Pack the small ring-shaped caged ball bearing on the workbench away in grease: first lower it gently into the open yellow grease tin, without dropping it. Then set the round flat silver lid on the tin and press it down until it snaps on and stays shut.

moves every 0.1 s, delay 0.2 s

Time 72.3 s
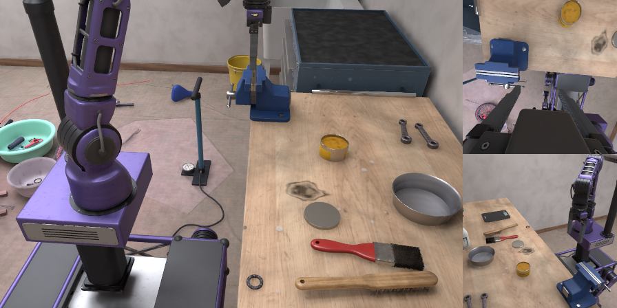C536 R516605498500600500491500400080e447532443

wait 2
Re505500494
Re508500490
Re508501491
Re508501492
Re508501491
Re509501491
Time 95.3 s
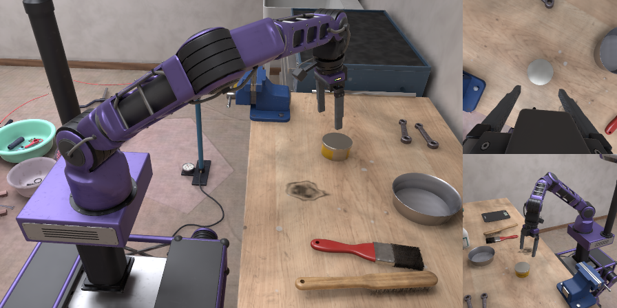C536 R565632467517598505529500404080e492563402

done
